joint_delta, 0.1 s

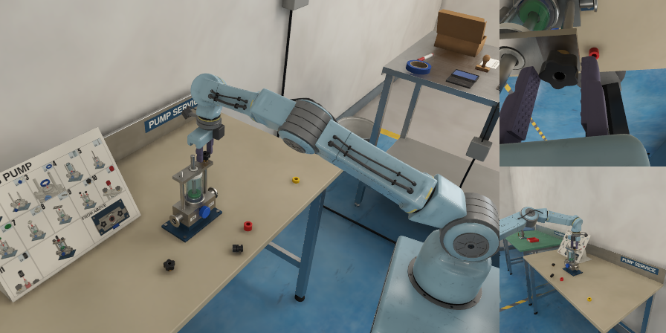R joints -7 66 -44 48 -113 -91 6, 751 -96 1014, 2 0 -100, -7 -100 0, 39. Torso joints 595. Base. Camera 219 840 1752, 32 -74 -59, -90 -42 5

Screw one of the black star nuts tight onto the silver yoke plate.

R526512536448490472266499 B500500500
